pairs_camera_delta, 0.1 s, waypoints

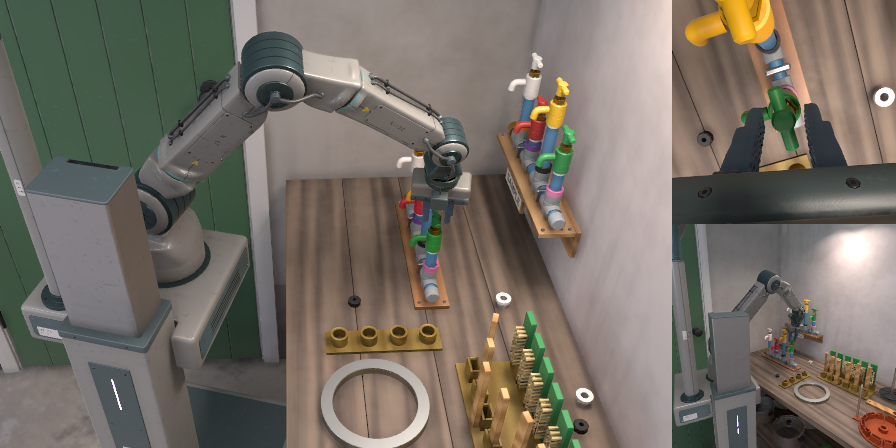R 206 -17 1461, 4 57 82, 99 11 -12, 31. Base. Camera 1898, 1 -76 -64

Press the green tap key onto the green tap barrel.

position x=-19 y=-32 z=-28 rotation rx=-0.2 ry=+0.1 rz=+0.3 | base forward=+0 left=+0 turn_left=+0.0
